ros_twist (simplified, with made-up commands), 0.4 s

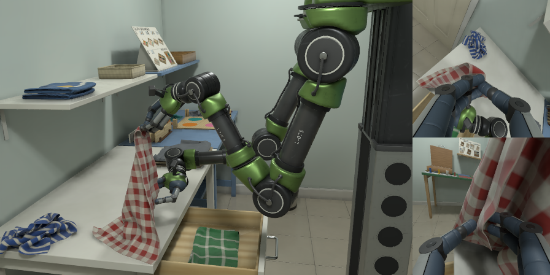R 577 80 945, 31 94 -14, 93 -27 26, 15, tips 0 -16 144, 12 17 145, -12 16 145. L 585 78 1187, 71 -1 -71, 45 -77 46, 0, tips 0 4 145, 12 -4 147, -12 -4 147. Base. Camera 179 1081 1451, 21 -94 -28, -98 -21 -3

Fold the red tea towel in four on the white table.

right_twist: {linear: {x: 0.000, y: 0.000, z: 0.000}, angular: {x: 0.00, y: 0.00, z: 0.00}}
right_gripper: {position: 0.010}
right_thumb: {thumb_x: 0.000, thumb_y: 0.015, thumb_z: -0.001}
right_index: {index_x: 0.000, index_y: -0.013, index_z: 0.000}
right_middle: {middle_x: 0.000, middle_y: -0.012, middle_z: 0.001}
left_twist: {linear: {x: 0.000, y: 0.000, z: 0.000}, angular: {x: 0.00, y: 0.00, z: 0.00}}
left_gripper: {position: 0.000}
left_thumb: {thumb_x: 0.000, thumb_y: 0.000, thumb_z: 0.000}
left_index: {index_x: 0.000, index_y: 0.000, index_z: 0.000}
left_middle: {middle_x: 0.000, middle_y: 0.000, middle_z: 0.000}
cmd_vel: {linear: {x: 0.000, y: 0.000}, angular: {z: 0.000}}
